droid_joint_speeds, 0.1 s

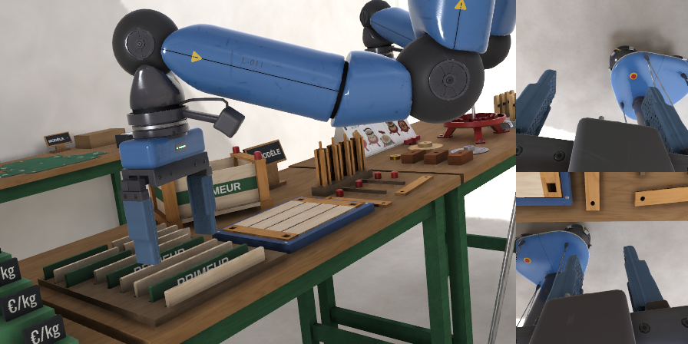R joints 31 15 97 0 -113 -31, 456 -443 221, 0 -1 -100, 0 -100 1, 46. L joints 30 4 106 0 -110 -30, 403 405 190, 0 0 -100, 0 -100 0, 94. Torso joints 845. Base. Camera -46 895 383, 54 -82 -19, -84 -53 -13

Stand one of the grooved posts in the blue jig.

[-0.55, -0.17, 0.07, 0.00, 0.10, 0.55, 0.51, 0.01, -0.02, 0.02, 0.00, 0.00, -0.01, 0.00, 0.000, 0.000, 0.000, 0.00]
